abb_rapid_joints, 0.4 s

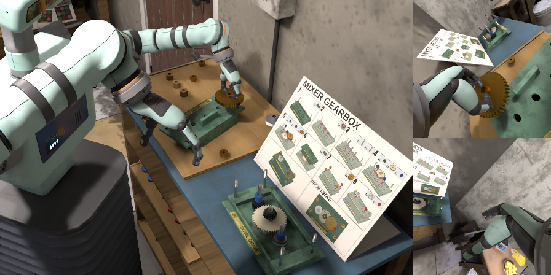R joints 126 70 -77 110 -118 107 -145, 433 -135 1312, 0 0 -100, 100 0 0, 81, tips 13 -10 103, 18 89 104, 3 90 105. L joints -18 59 34 110 113 -91 -6, 325 494 972, -1 1 -100, -87 50 2, 9, tips 15 -24 91, 15 -53 93, 5 -38 53. Torso joints 295. Base. Camera 711 -659 1848, -28 70 -65, 93 37 0
T_ROB_R: MoveAbsJ [126.1,69.7,-76.7,109.7,-118.0,107.1,-145.5], vmax, fine, tool0;
T_ROB_R: g_MoveTo 80.6;
T_ROB_R: Set_thumb [12.6,-10.3,103.3];
T_ROB_R: Set_index [17.8,89.0,104.3];
T_ROB_R: Set_middle [3.4,89.6,105.3];
T_ROB_L: MoveAbsJ [-18.1,59.0,33.8,109.8,112.6,-91.1,-5.9], vmax, fine, tool0;
T_ROB_L: g_MoveTo 9.1;
T_ROB_L: Set_thumb [15.2,-23.7,91.1];
T_ROB_L: Set_index [15.1,-53.2,92.5];
T_ROB_L: Set_middle [5.3,-37.7,52.5];
Set_torso [294.9];
Set_base [0.0,0.0,0.0];

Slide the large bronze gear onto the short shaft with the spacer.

T_ROB_R: MoveAbsJ [126.1,69.8,-76.6,109.9,-117.9,107.1,-145.4], vmax, fine, tool0;
T_ROB_L: MoveAbsJ [-4.9,62.0,18.2,117.7,99.5,-86.1,14.8], vmax, fine, tool0;
T_ROB_L: g_MoveTo 0.0;
T_ROB_L: Set_thumb [16.9,-42.3,81.0];
T_ROB_L: Set_index [18.6,-34.9,80.7];
T_ROB_L: Set_middle [5.3,-37.2,53.2];
